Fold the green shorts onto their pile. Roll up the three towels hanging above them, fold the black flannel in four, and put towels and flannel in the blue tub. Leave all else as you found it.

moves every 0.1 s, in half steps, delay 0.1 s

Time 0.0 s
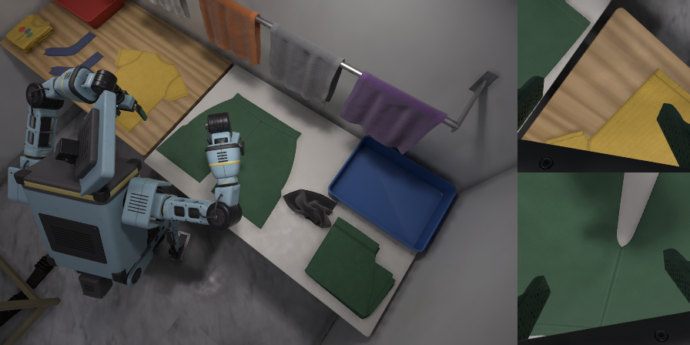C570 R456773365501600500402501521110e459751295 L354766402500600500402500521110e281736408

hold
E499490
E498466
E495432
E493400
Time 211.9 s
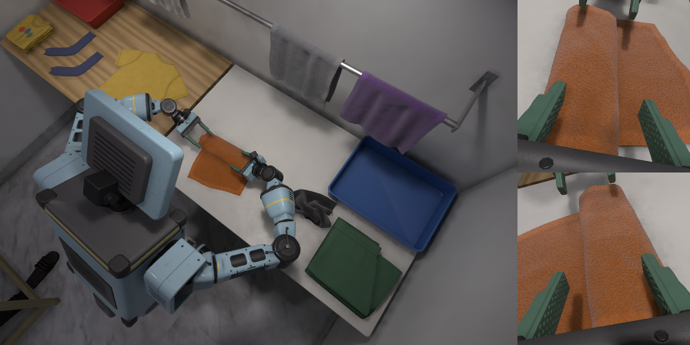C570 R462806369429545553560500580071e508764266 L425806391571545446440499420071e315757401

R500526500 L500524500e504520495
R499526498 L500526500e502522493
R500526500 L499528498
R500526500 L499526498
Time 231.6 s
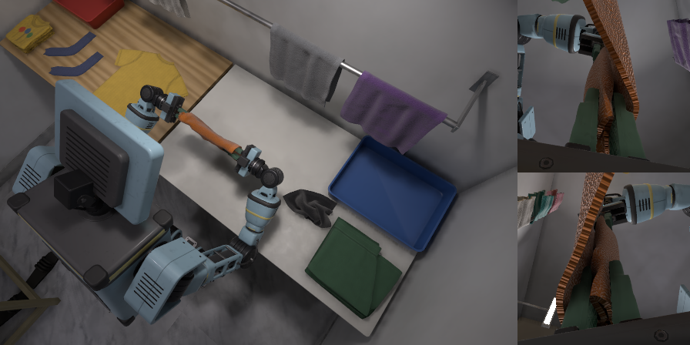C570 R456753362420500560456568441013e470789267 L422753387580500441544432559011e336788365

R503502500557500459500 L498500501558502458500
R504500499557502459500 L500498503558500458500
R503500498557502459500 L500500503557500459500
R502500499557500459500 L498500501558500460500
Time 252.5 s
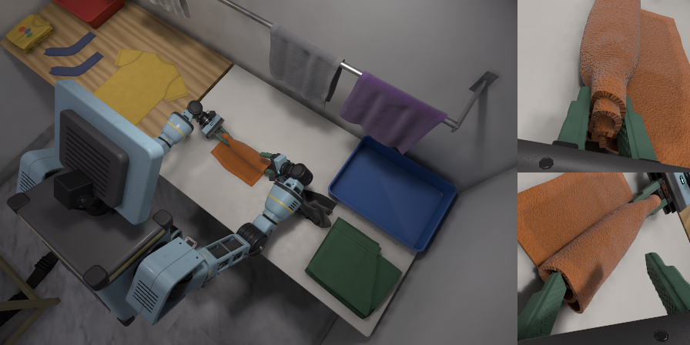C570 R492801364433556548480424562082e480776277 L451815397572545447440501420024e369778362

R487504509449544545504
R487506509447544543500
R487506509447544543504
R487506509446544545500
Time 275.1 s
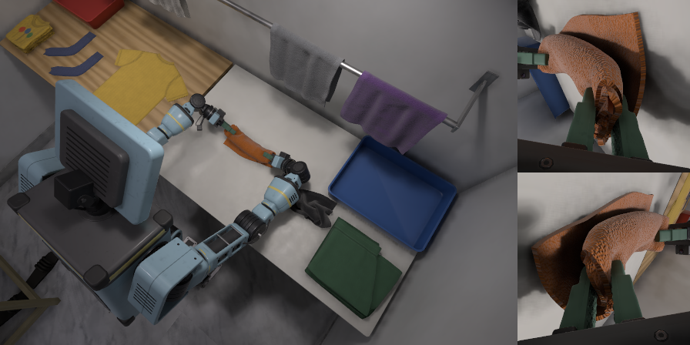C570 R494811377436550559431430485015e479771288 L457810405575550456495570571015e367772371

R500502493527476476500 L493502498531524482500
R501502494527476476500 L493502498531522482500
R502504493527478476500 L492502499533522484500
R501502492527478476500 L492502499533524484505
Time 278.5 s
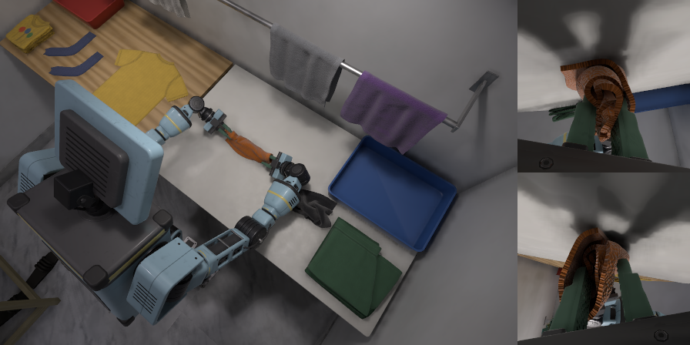C570 R494811371435553555459536416026e479773283 L454811401571552453568464563014e363775370

R524484482
R524484482
R523484483
R523486483
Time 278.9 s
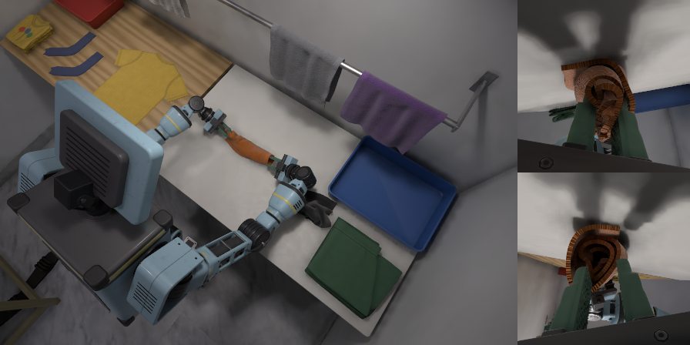C570 R499808367435553554459536416026e482772281 L454811401571552453568464563014e363775371

R524486482
R523486481
R521486482
R521488482
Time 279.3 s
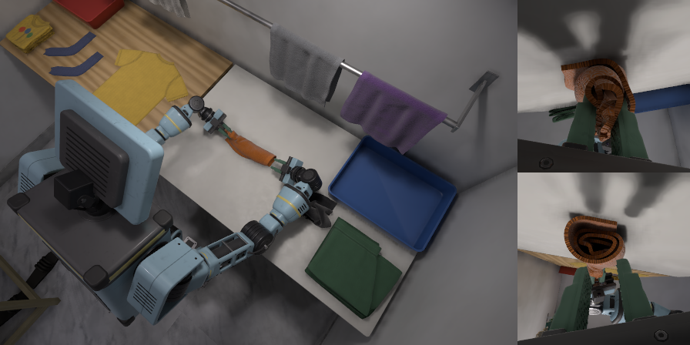C570 R504804363435553555459536416026e485771279 L454811401571552453568464563014e363775371

R513492491
hold
R501500502
hold
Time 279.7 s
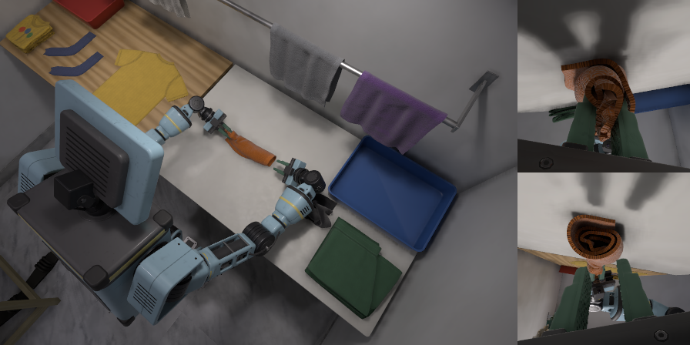C570 R506803361435553555459536416026e487770277 L454811401571552453568464563014e363775371

hold
R484494509489504495515
R470488520478508494529
R463484524474508492500 L498506501
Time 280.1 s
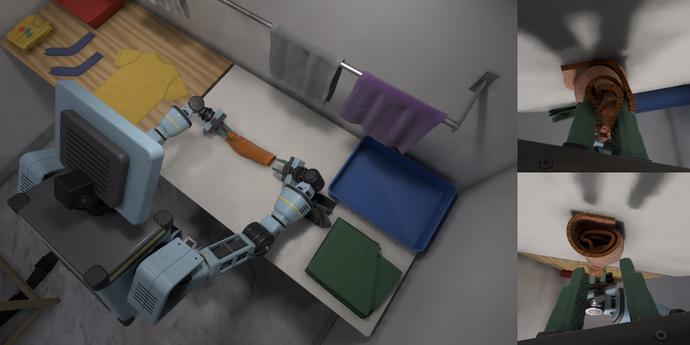C570 R504802363437557553458532415039e486771277 L454811401571552453568464563014e363775371

R466482525474508492524
R465482523474508492500
R465486523475508493510
R460494527477508492500
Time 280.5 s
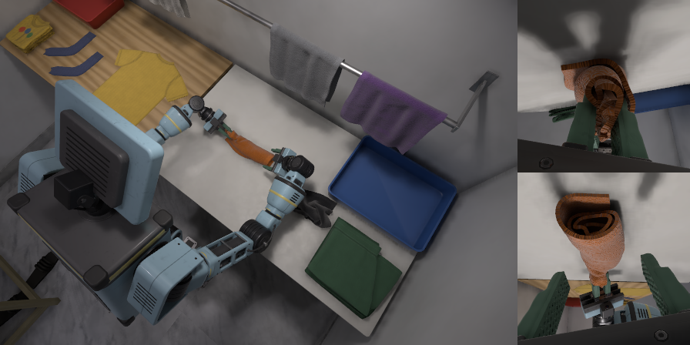C570 R495798368444571543453516413079e484771281 L454811401571552453568464563014e363775371

R454502531481510491508
R452506533483512490500
R451508531483510490509
R451506531483510490500
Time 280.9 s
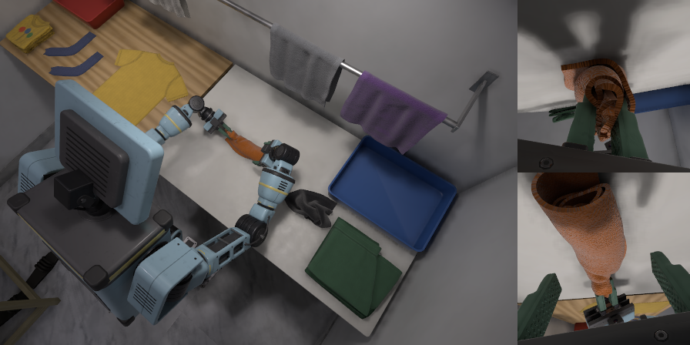C570 R485799375453580537447508415096e479771286 L454811401571552453568464563014e363775371

R451506531483512490509
R451508531483512490500
R455508530483510490500
R465516523487506492500
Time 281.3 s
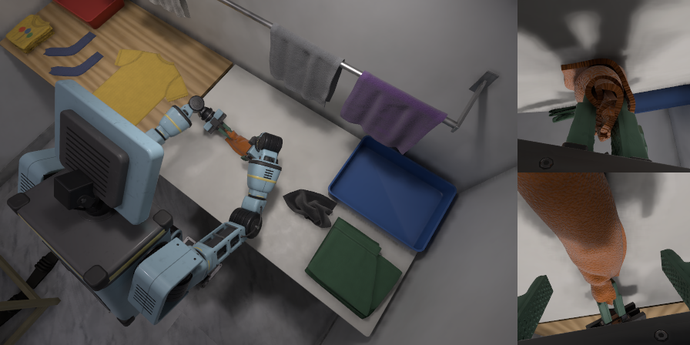C570 R476800381460587531441502419105e475770292 L454811401571552453568464563014e363775371

R475526516492502493500
R479530513495500494500
R479528513496500495500
R488528507498500497500
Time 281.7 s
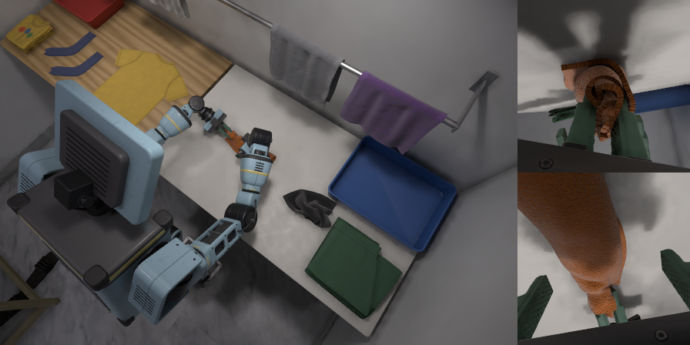C570 R471805385466590526440500420105e471769296 L454811401571552453568464563014e363775371

R495528504
R501526502
R500526500
R500526500
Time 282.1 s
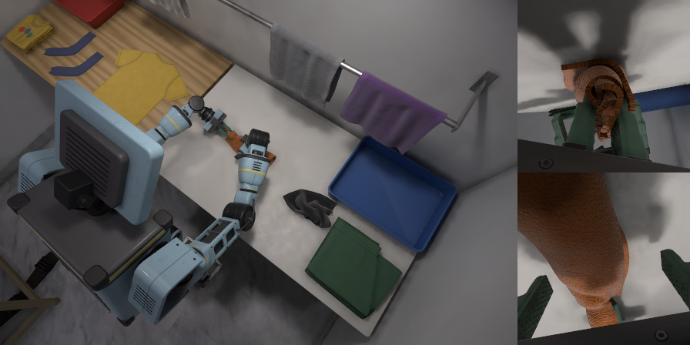C570 R469811385466591525440500420105e469770297 L454811401571552453568464563014e363775371

R500528500
R500526500
R500526500
hold
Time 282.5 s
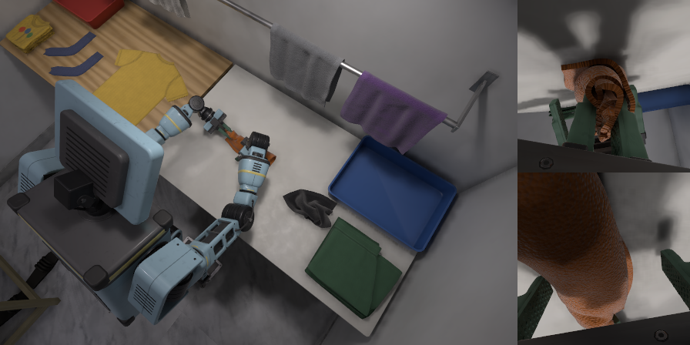C570 R469817385466591525440500420105e468771297 L454811401571552453568464563014e363775371

hold
R501500502
hold
R500500500500500500497
R501500502
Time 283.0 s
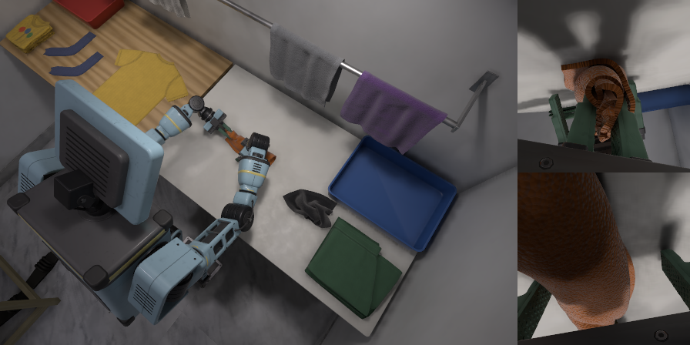C570 R469818385466591525440500420105e468771297 L454811401571552453568464563014e363775371

R502502503500500500497
R504500505
R504500505500500500497
hold
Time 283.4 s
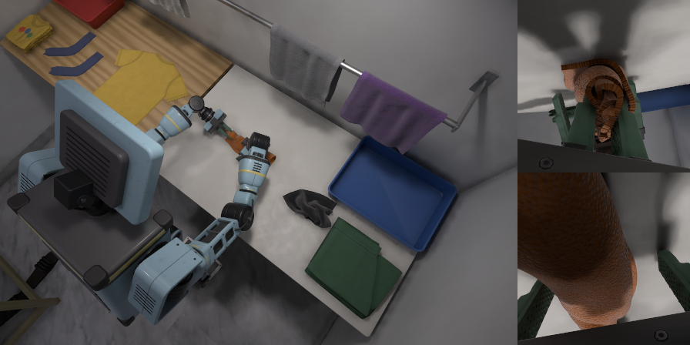C570 R470818386466591525440500420096e468770297 L454811401571552453568464563014e363775371

R501502504500500500497
R502502503
R502500503500500500497
R502500503
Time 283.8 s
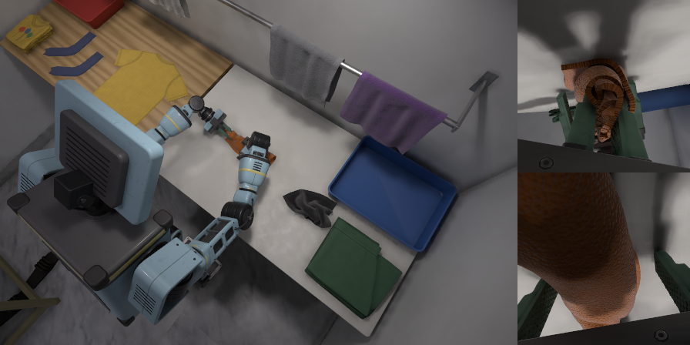C570 R470818387466591525440500420090e468769298 L454811401571552453568464563014e363775371

R504500505500500500497
R504500505
R504500505500500500497
hold
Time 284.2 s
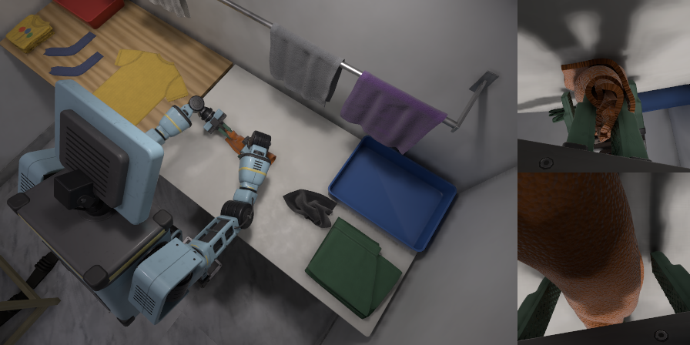C570 R471818387466591525440500420084e468769299 L454811401571552453568464563014e363775371

R501500502500500500497
R500502500
R500502500500500500497
hold
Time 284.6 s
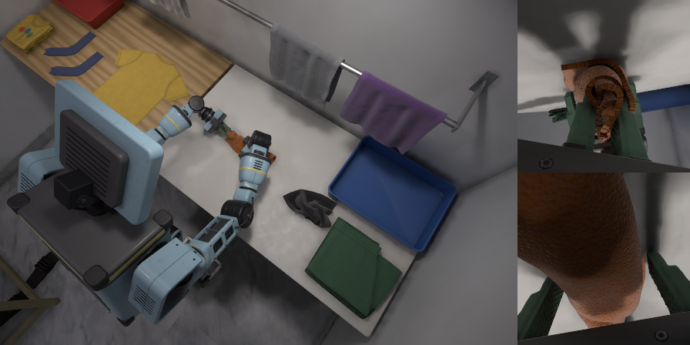C570 R471818387466591526440500420078e468768299 L454811401571552453568464563014e363775371

R500500500500500500497
hold
R500500500500500500497
hold
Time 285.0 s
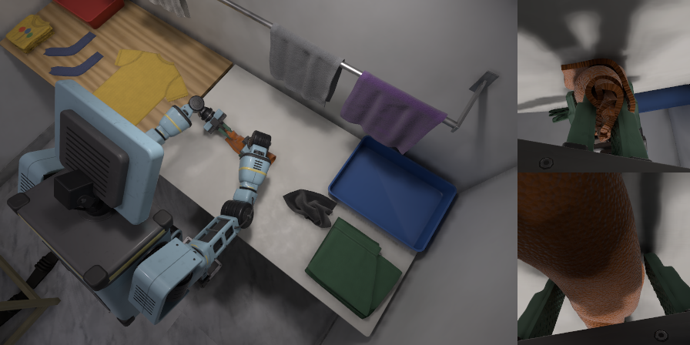C570 R471818387466591526440500420072e468768299 L454811401571552453568464563014e363775371

R501502502500500500497
hold
R500500500500500500497
R500500500
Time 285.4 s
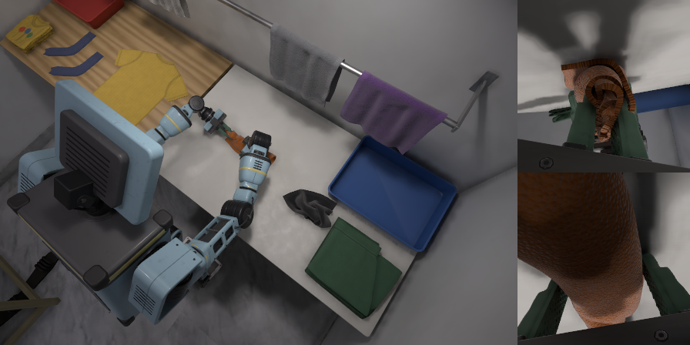C570 R471818387466591526440500420066e468768299 L454811401571552453568464563014e363775371

R500500500500500500497
hold
R500502500500500500497
hold
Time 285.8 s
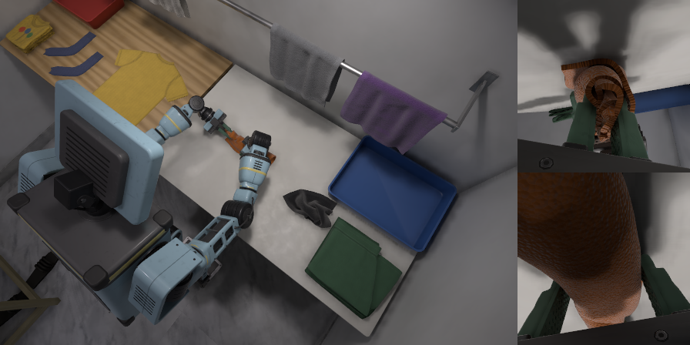C570 R471818387466591526440500420061e468768299 L454811401571552453568464563014e363775371

R501502502500500500497
R501500502
R500500500500500500497
R500500500
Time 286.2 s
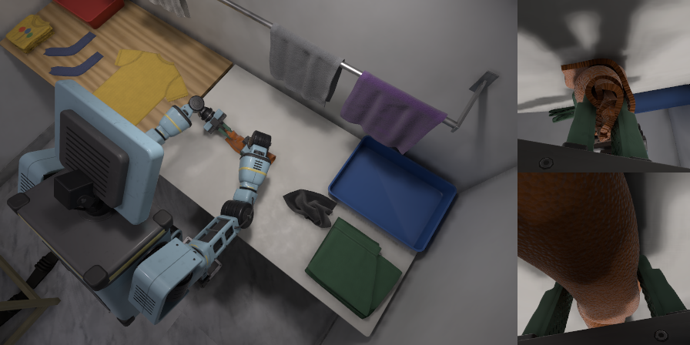C570 R471818387466591526440500420055e468768299 L454811401571552453568464563014e363775371

R500500500500500500497
hold
R500502500498500501497
hold
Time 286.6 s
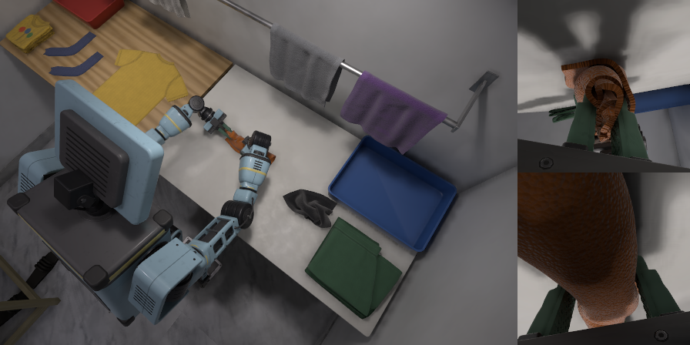C570 R471818387466591526440500420049e468768299 L454811401571552453568464563014e363775371

R501500502500500500497
hold
R500502500500500500497
R500502500
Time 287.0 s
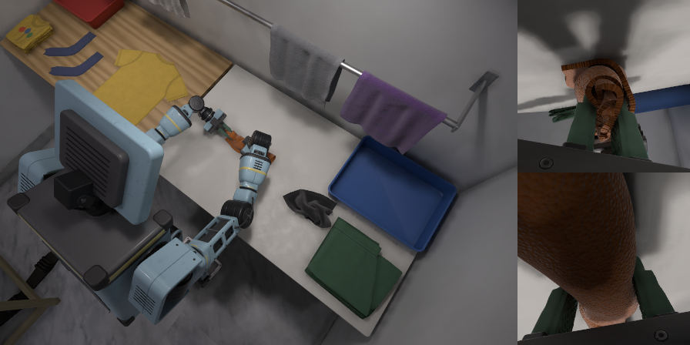C570 R471818387466591526440500420044e468768299 L454811401571552453568464563014e363775371

R500502500500500500497
hold
R501500502500500500497
R501500502
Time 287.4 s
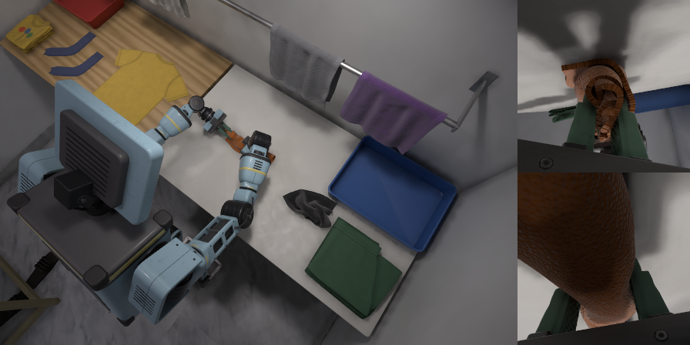C570 R471818387466591526440500420039e468768299 L454811401571552453568464563014e363775371

R500500500500500500497
R500502500
R500502500500500500497
hold
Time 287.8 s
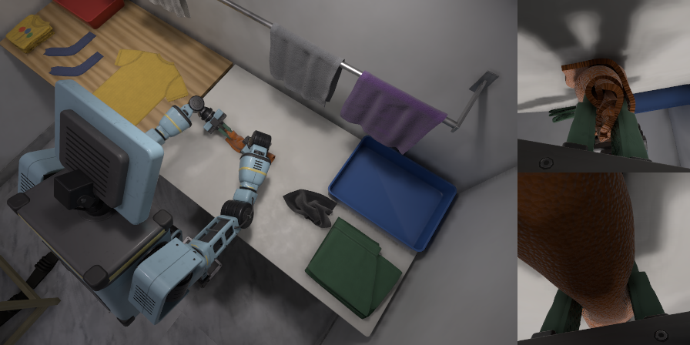C570 R471818387466590526440500420035e468768299 L454811401571552453568464563014e363775371

R500502500500500500497
hold
R501502502500500500497
hold
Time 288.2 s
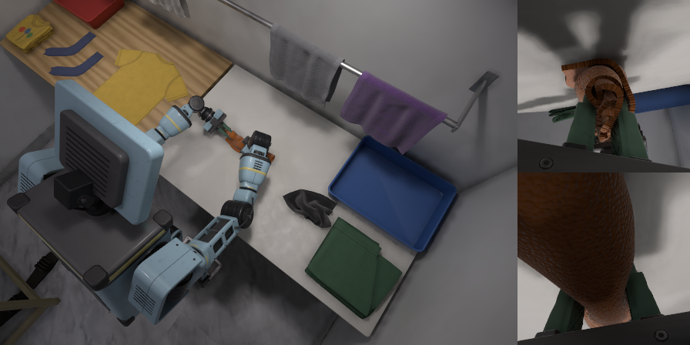C570 R471818387466590526440500420031e468768299 L454811401571552453568464563014e363775371

R500500500499498498497
hold
R500502500500500500497
hold
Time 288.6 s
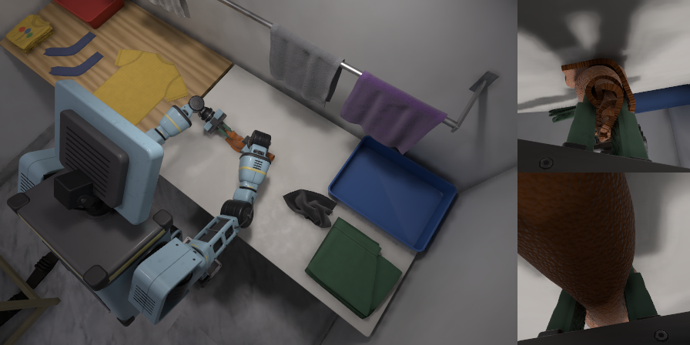C570 R471818387467591525440500420029e468768300 L454811401571552453568464563014e363775371

R503502500500500500497
hold
R500502500500500500497
R500502500
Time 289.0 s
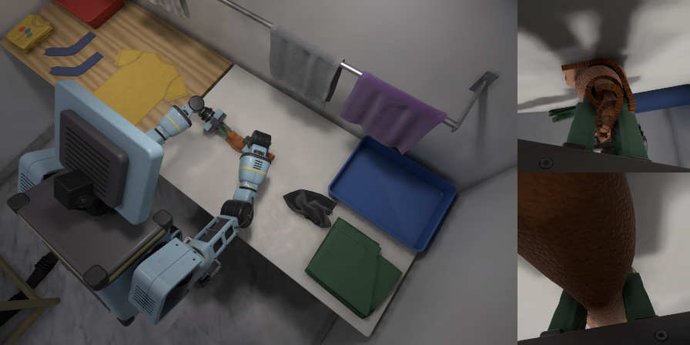C570 R471818387466591525440500420027e468768300 L454811401571552453568464563014e363775371

R502502499500500500497
hold
R501502502500500500497
hold
R500502500500500500497
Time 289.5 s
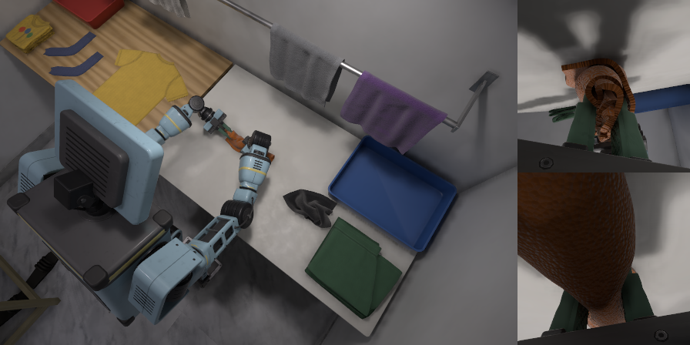C570 R471818387466591526440500420026e468768299 L454811401571552453568464563014e363775371

hold
R502502499500500500497
L498506501501500502509
R501502502500498500497
L497504500501500502511
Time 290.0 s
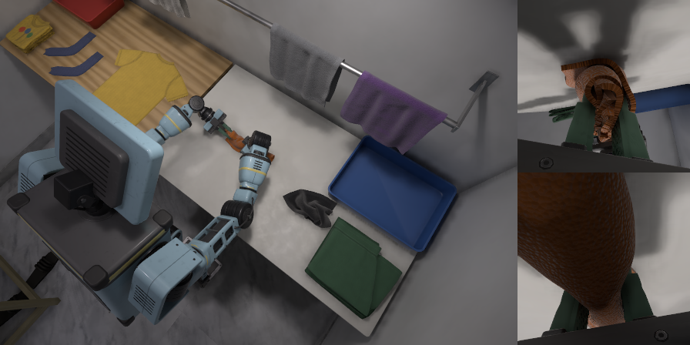C570 R471818387466591526440500420026e468768299 L454811401571552453568463563015e363775371

R500502500500500500497
R500502500500500500497 L500502500
R500502500500500500497
hold
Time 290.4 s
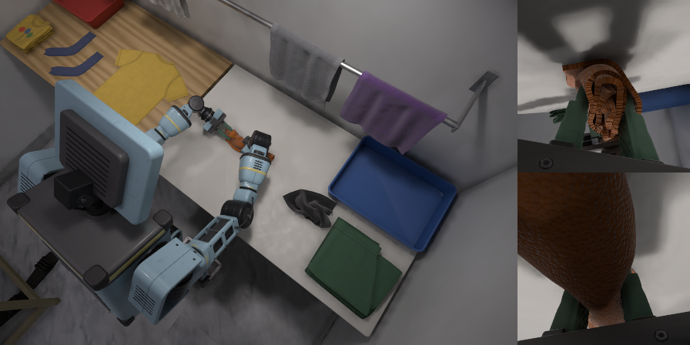C570 R471818387466591526440500420025e468768299 L454811401571553453569463563026e363775371

R500502500500500500497
L498500501
R500502500500500500497 L489494505
L479488513
L475484516
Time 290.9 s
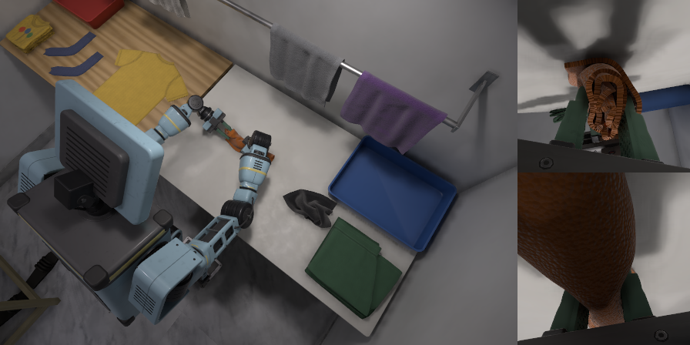C570 R471818387466591526440500420025e468768299 L453810402571553453569464563027e362776371

R502502499500500500497 L474482519500500500497
L476482518500500500490
R500502500500500500497 L476482518500500500490
L474484519500500500508
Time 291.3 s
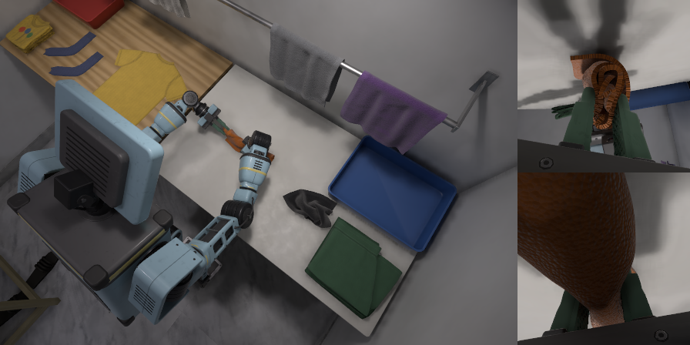C570 R471818388466590526440500420025e468768299 L448807405571553453569464563018e359776372

R503502498499500498497 L473482520
R503502498499500498497 L471482518
R500502500500498500497 L475484516
R500502500500500500497 L476484515
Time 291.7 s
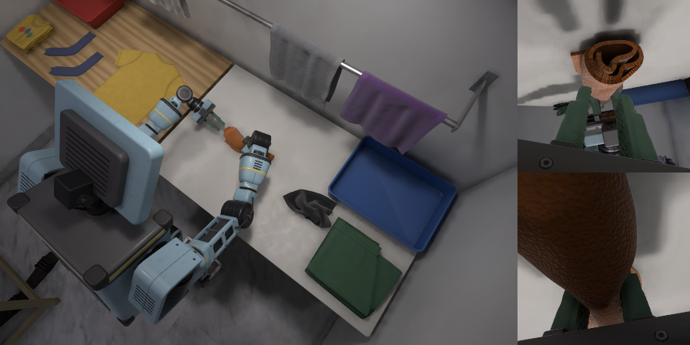C570 R471818387466591526440500420025e468768299 L442803409571553453569463563026e355776374

R501502502500500500497 L479484515
L486490508
R500502500500500500497
hold
